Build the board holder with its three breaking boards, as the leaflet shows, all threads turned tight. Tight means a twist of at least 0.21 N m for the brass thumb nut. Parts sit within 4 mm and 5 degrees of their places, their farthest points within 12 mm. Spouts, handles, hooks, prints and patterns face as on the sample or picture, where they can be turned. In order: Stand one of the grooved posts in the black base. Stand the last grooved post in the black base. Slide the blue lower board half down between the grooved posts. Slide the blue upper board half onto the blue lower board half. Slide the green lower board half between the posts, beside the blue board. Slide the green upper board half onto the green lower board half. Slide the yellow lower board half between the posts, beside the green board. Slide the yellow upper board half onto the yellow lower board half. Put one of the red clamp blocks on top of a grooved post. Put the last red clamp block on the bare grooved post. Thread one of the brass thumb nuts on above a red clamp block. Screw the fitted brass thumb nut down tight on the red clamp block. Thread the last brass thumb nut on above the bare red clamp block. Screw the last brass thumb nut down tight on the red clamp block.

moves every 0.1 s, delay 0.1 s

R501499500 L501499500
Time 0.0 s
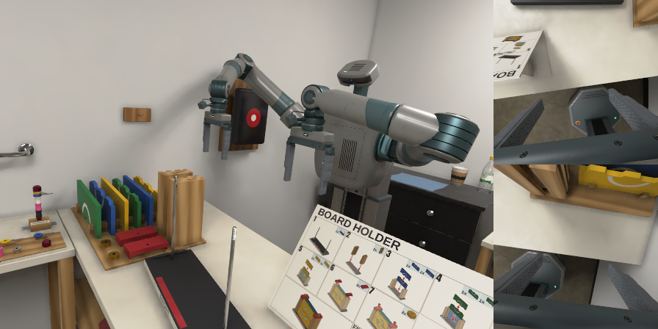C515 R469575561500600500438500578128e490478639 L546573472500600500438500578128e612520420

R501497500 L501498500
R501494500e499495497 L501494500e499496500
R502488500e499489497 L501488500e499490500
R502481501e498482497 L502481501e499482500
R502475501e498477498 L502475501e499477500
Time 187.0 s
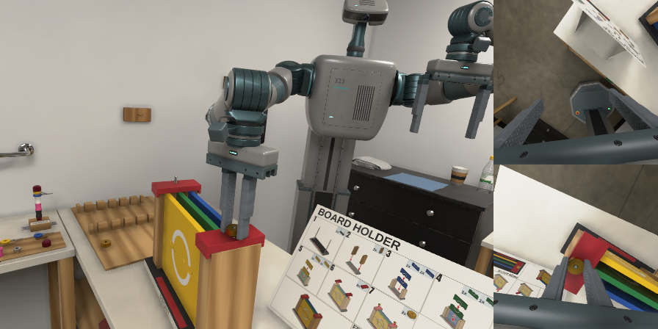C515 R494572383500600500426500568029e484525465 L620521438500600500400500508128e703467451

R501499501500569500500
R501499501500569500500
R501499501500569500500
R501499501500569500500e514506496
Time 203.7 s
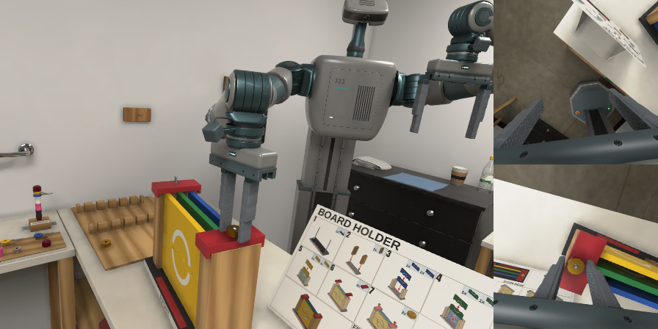C515 R495573383499600500430500571042e483525466 L620521438500600500400500508128e703467451

R500499502500431500500
R500499502500431500500
R501499502500431500500e497487496
R501498501500431500500
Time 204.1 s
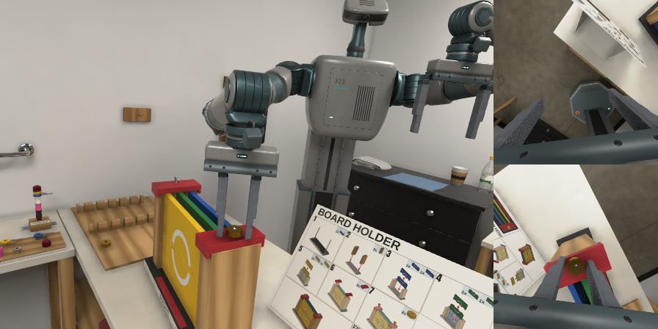C515 R494573383500600500400500491042e481522466 L620521438500600500400500508128e703467451

R500498501500432500500
R500499502500431500500
R501499502500431500500
R501498502500431500500
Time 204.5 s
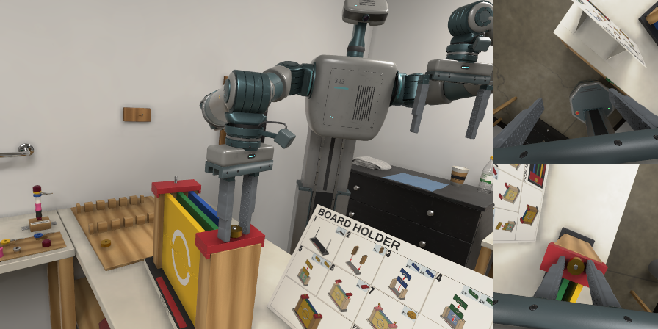C515 R494573383500600500436500423042e479519466 L620521438500600500400500508128e703467451

R501499501500431500500
R500499501500431500500
R500499501500431500500
R500498502500432500500
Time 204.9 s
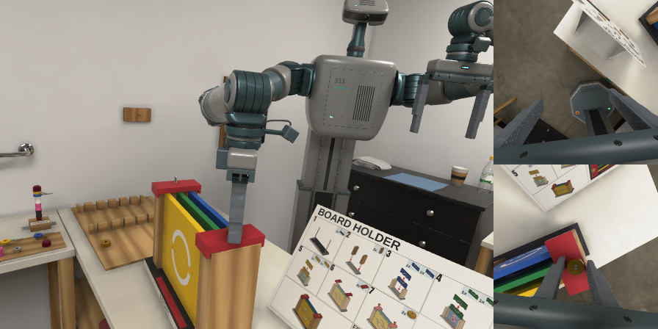C515 R495573383500600500510500400042e478516466 L620521438500600500400500508128e703467451

R501498502500432500500e499490499
R501499502500435500500
R501498501500453500500
R501498501500474500500
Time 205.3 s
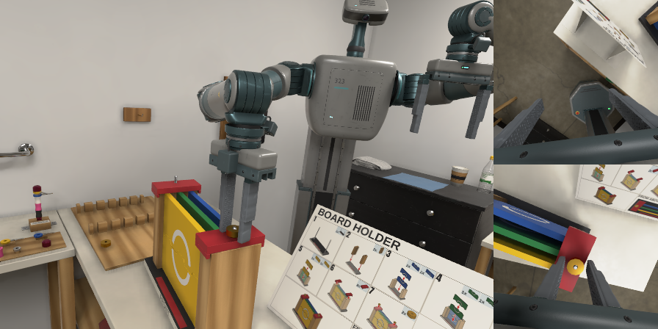C515 R495573383500600500576500435042e476514466 L620521438500600500400500508128e703467451

hold
R500499502500497500460
R500499502500499500460
R500499502500500500468
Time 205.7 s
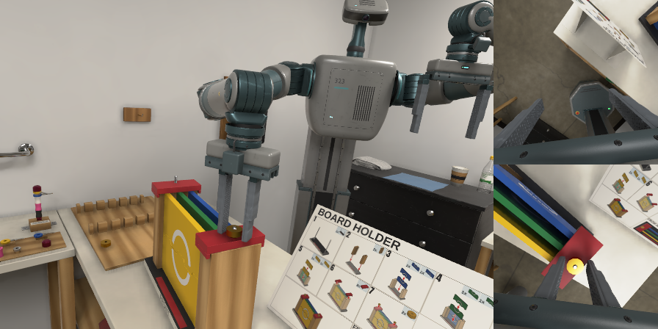C515 R495573383499600500589501454031e476513466 L620521438500600500400500508128e703467451

hold
R501499501499504500500
R501499501499521500500
R501499501499541500500
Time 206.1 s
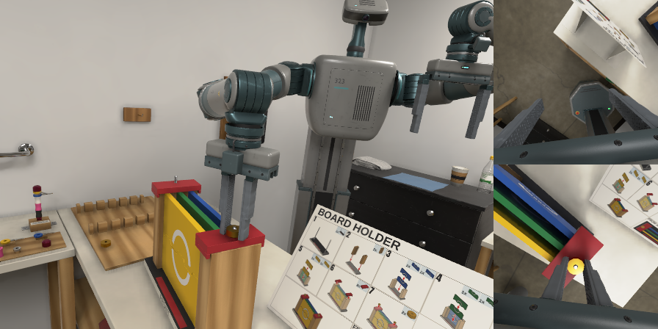C515 R494573383499600500588501452029e476513466 L620521438500600500400500508128e703467451

R501499501499557500500
R501499501499563500500
R501499501499566500500
R501499501499566500500
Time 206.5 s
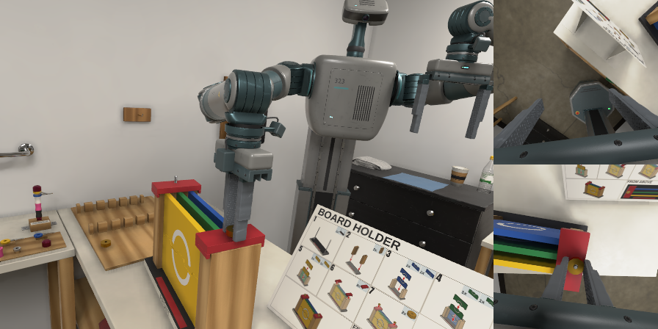C515 R494573383500600500552501415029e477515466 L620521438500600500400500508128e703467451

R501499501499567500500e506505498
R501499501499567500500
R501499501499567500500
R501499501499567500500
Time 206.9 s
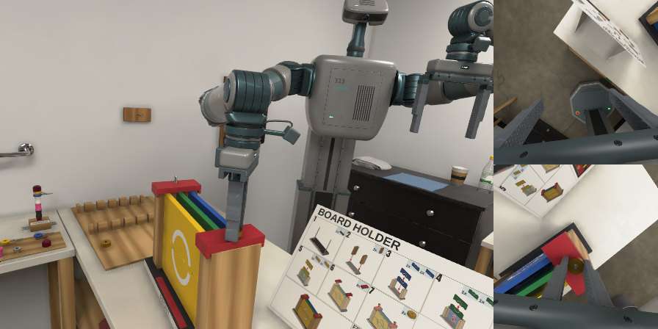C515 R494573383500600500470500405029e478517466 L620521438500600500400500508128e703467451

R501499501499566500500
R501499501499566500500
R501499501499566500500
R501499501500567501500e509505497
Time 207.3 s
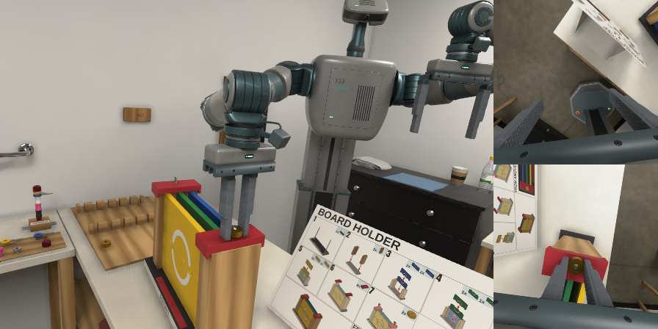C515 R494573383500600500413500451029e480520466 L620521438500600500400500508128e703467451

R501499501500567501500
R501499501500567501500
R501499501500567500500
R501499501500567500500
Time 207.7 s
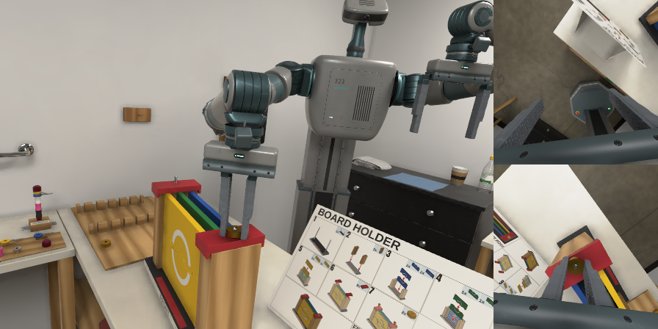C515 R494573383500600500403500525029e481522466 L620521438500600500400500508128e703467451

R501499501500567500500
R501499501500567500500
R501499501500566500500
R501499501500566500500
